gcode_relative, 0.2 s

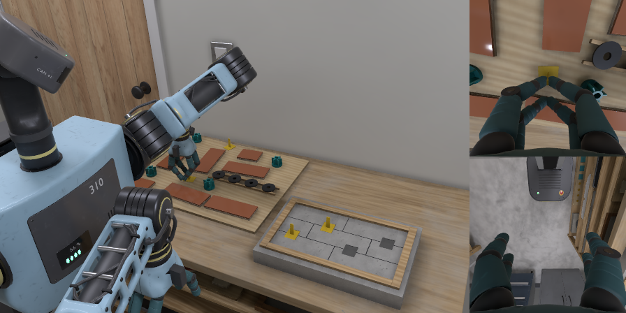R 284 -20 212, 0 0 -100, 0 100 0, 112, tips 19 -66 131, 19 66 131, -19 66 131, -19 -66 131. L -89 561 45, 0 0 -100, 99 17 0, 0, tips 19 7 130, 19 -7 131, -19 -7 130, -19 4 130. Base. Camera 676 -406 832, -44 73 -52, 88 47 -7

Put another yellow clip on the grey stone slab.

T2 G91 G1 X-0.9 Y-0.3 Z14.4 A0.0 B0.0 C0.0 S0.2
